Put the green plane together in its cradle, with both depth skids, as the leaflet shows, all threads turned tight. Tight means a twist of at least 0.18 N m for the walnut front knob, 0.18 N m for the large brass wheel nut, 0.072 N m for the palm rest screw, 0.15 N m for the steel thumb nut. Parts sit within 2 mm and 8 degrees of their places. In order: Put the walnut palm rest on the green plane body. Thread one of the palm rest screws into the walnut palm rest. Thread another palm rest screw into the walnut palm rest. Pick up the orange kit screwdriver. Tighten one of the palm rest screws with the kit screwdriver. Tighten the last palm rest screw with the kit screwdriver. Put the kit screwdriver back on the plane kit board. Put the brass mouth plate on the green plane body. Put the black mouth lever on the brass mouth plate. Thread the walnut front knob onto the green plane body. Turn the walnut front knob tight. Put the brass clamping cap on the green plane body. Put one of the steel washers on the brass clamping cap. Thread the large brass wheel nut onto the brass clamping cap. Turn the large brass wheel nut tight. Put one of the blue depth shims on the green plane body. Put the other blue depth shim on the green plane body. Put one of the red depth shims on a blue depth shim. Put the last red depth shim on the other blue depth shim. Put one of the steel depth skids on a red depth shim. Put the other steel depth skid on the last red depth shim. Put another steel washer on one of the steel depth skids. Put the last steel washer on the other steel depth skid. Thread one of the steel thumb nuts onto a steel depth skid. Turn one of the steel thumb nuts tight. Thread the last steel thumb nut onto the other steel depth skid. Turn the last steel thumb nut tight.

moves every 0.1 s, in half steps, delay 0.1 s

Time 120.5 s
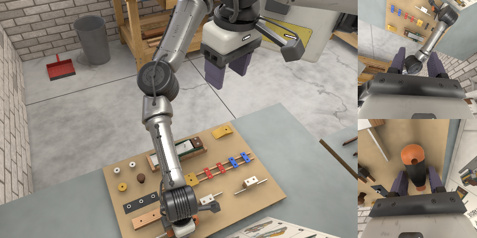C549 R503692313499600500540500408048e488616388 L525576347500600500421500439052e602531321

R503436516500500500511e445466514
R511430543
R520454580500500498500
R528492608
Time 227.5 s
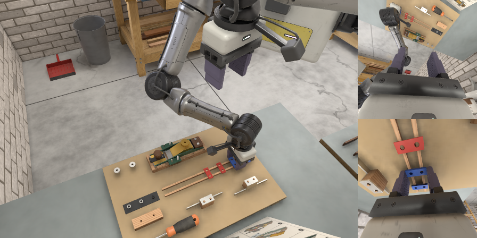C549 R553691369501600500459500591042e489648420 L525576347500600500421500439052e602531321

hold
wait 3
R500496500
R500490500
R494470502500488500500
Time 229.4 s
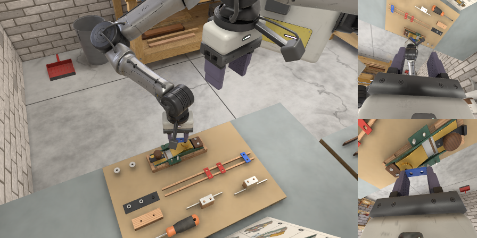C549 R495675384500600501403501475041e443612444 L524576347500600500421500439052e602531321

R471532508500464500500
R490522503500482500500
hold
hold
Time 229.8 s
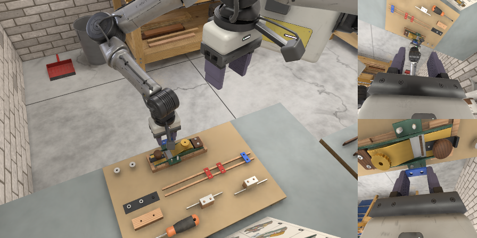C549 R491680385501600501409501460041e442612446 L525576347500600500421500439052e602531321

hold
hold
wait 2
R502502500498498502500
R502504498
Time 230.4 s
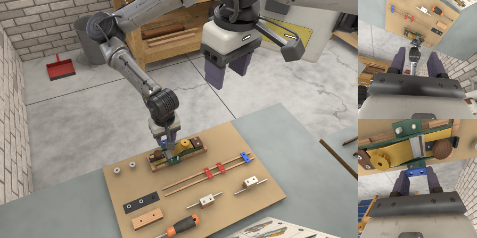C549 R491680385500600500409500459041e442612446 L524576347500600500421500439052e602531321

R502510500
R500518500
R500522500
R500520500
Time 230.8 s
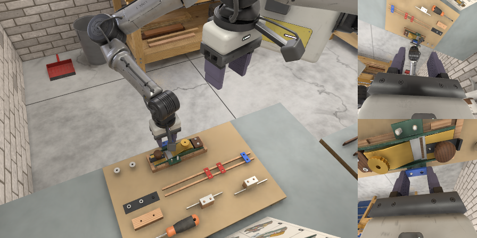C549 R492684385500600500409500459041e443613446 L525576347500600500421500439052e602531321

R500514500
R500508500
hold
hold
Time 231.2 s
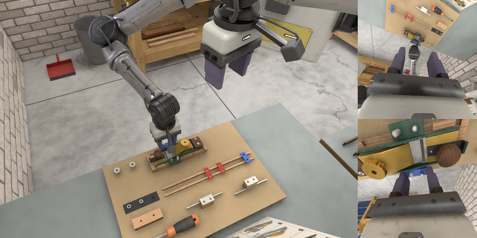C549 R491685385500600500409500459041e444614446 L524576347500600500421500439052e602531321

R500502498500500500510
R500502498500500500507
hold
hold
R500498500
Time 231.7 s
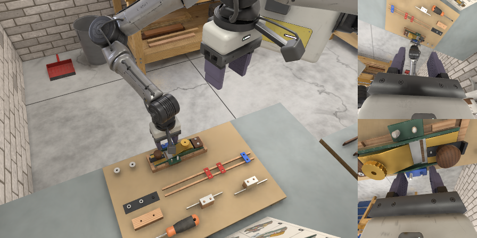C549 R491686384500600500409500459050e444615446 L525576347500600500421500439052e602531321

R500488500
R500476500500498500508
R506454498500488500500
R520438496500474500500
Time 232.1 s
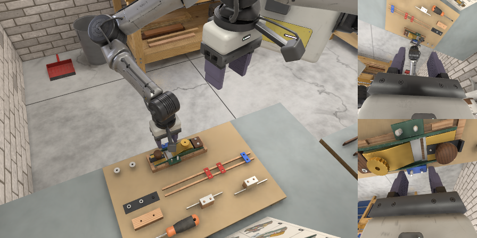C549 R492680384500600500410500455048e443612446 L525576347500600500421500439052e602531321

R557442488500454500500
R594462481500438500500e520496419
R616492477500430500500
R620518477500428500500
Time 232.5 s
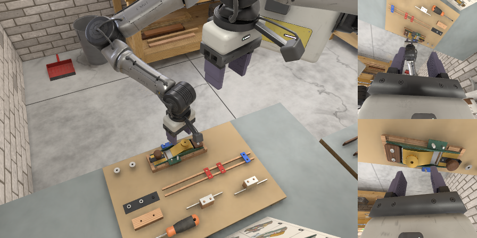C549 R513672380500600499443499418056e446611431 L524576347500600500421500439052e602531321

R624532479502428500500
R622534477500430500500
R622532477500430500500
R618532479500430500500
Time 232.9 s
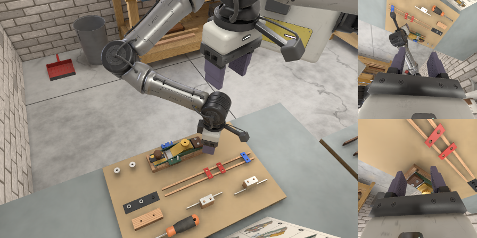C549 R540680375500600500493500400056e463619410 L524576347500600500421500439052e602531321

R610532478500428500500
R596530481500432500500
R569528485500448500500e564500451
R545526491500466498500
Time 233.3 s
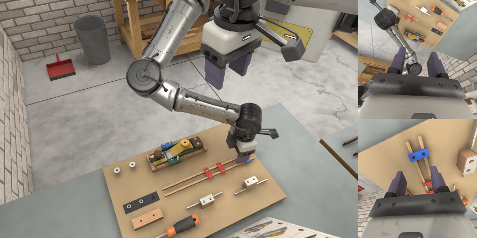C549 R557686372499600500534500406056e481621395 L525576347500600500421500439052e602531321

R520516498500482498500
R506504500
hold
hold
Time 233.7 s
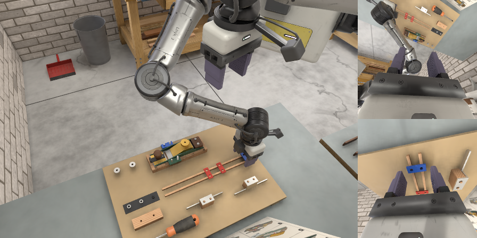C549 R560688371500600500541500409056e484621394 L525576347500600500421500439052e602531321

R500500500
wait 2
R500508500
R500516500500500502500
R500518500
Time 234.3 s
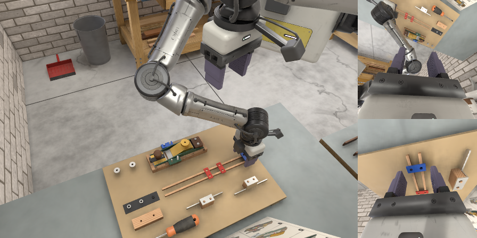C549 R560689372500600500541500409056e484622394 L524576347500600500421500439052e602531321

R500514500
hold
hold
R500500500500502500495
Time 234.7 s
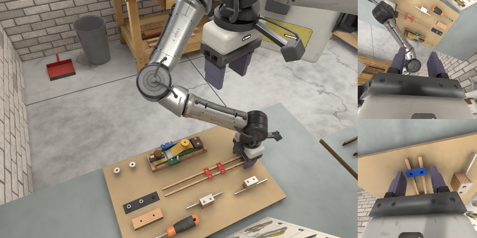C549 R560691372499600500541500409056e485623394 L525576347500600500421500439052e602531321

hold
hold
hold
R500500500500500500495
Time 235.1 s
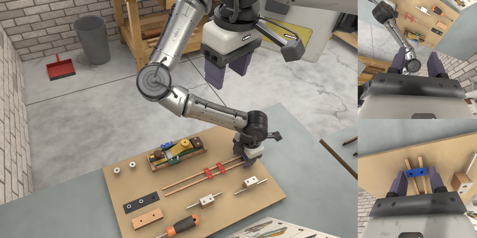C549 R560691372499600500540500409051e485623394 L525576347500600500421500439052e602531321

hold
R500500500500500500495
hold
R500500500500500500495
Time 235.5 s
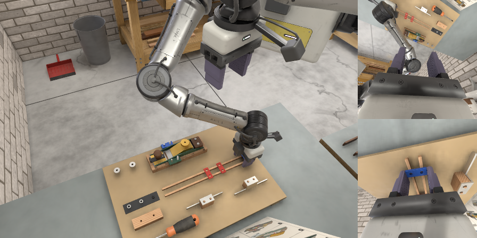C549 R560691372499600500540500409042e485623394 L525576347500600500421500439052e602531321

hold
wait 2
R500496500
R498490500500496500500
R486472497500484500500
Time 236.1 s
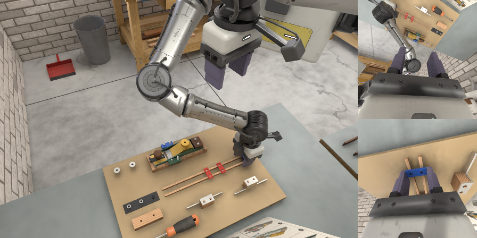C549 R560690372499600500541500409041e484622394 L525576347500600500421500439052e602531321

R466456495500470500500
R430456491500446500500
R399466486500424500500
R381476485502414500500
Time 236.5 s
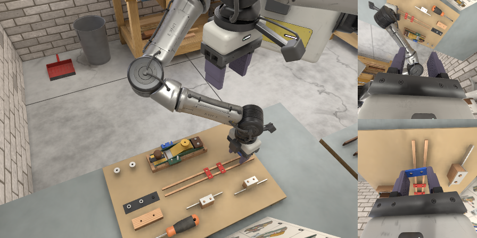C549 R549682370500600499567500426041e472609394 L525576347500600500421500439052e602531321

R377486485502414500500
R377490485500414500500
R379492485500414500500
R385494485502414500500
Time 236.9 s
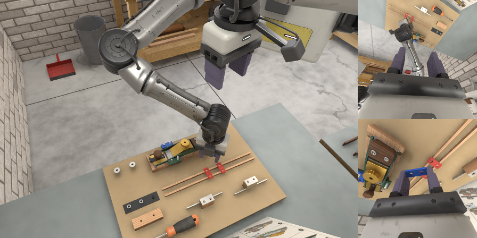C549 R522679367500600499598500481041e457594403 L525576347500600500421500439052e602531321

R397496486500416502500
R423502490500434500500
R448510494500456500500
R476508496500476500500
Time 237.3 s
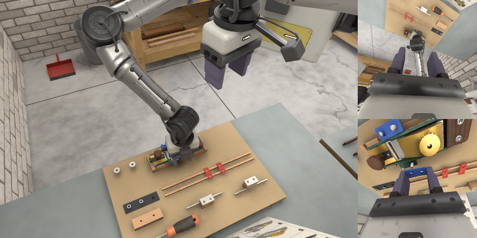C549 R502679364500600500594500534041e451587409 L524576347500600500421500439052e602531321

R494502500
hold
hold
hold
hold
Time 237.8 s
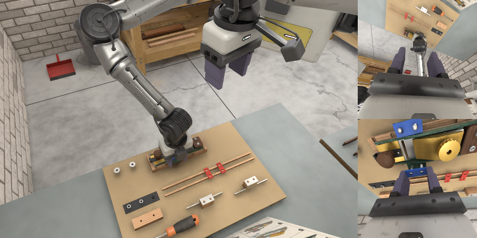C549 R501680364500600500591500541041e450587409 L525576347500600500421500439052e602531321

hold
R502502500
R502506500
R500512500500500502500
R500518500
R500520500e507506492
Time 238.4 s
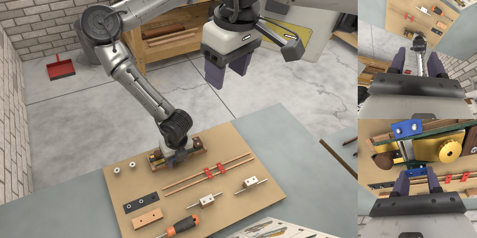C549 R501682364499600500591501541041e451588408 L525576347500600500421500439052e602531321

R500520500
R500514500
R500510502
R500504500
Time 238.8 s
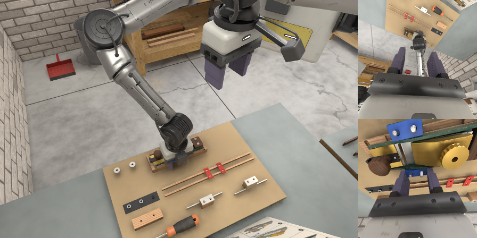C549 R501685364500600500591500541041e452590407 L524576347500600500421500439052e602531321

hold
hold
R500502500500500500510
R500502500500500500507
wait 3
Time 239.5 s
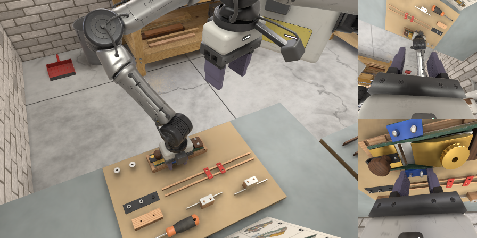C549 R501686364500600500591500541048e452590407 L525576347500600500421500439052e602531321

R500502500
R500494500
R500484500
R504472498500510500508
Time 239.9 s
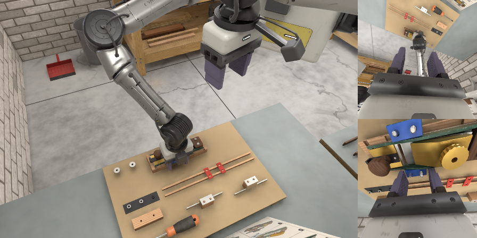C549 R501683364500600500592500540048e452589407 L525576347500600500421500439052e602531321

R510464495500528500500
R529470490500554500500
R555484482500584500500
R576502478500602500500
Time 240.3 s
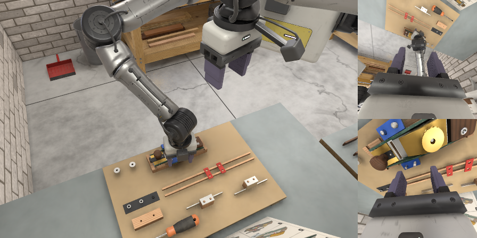C549 R509678361500600500600500492056e453589406 L524576347500600500421500439052e602531321

R580518474498608500500
R572530477498610500500e546558469
R559534482500612500500e542556479
R541532487500596498500e531550490
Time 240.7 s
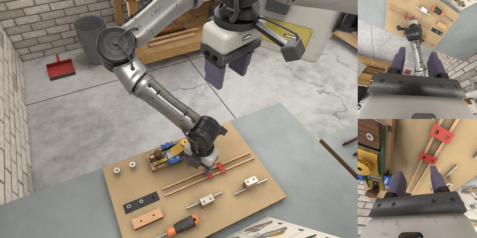C549 R524685357500600500563500422056e463601399 L525576347500600500421500439052e602531321

R521528494498568500500
R506520498500540500500
R502508498500516500500
hold
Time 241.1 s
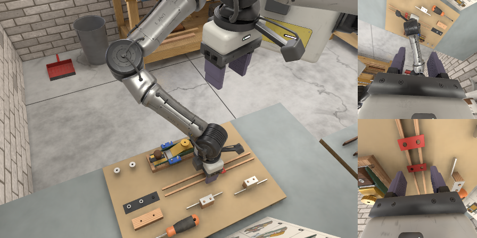C549 R526688356500600500541500409056e465607399 L525576347500600500421500439052e602531321

R500500500
R500500502500500500500
hold
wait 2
R498508500
